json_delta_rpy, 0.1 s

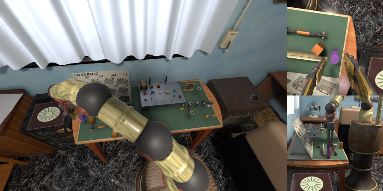R 553 539 135, -1 -1 -100, -7 100 -1, 52. Base. Camera 49 183 958, 56 -14 -82, -23 -97 1

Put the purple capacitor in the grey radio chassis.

{"arm": {"position": {"x": -0.5, "y": -0.1, "z": -4.4}}}
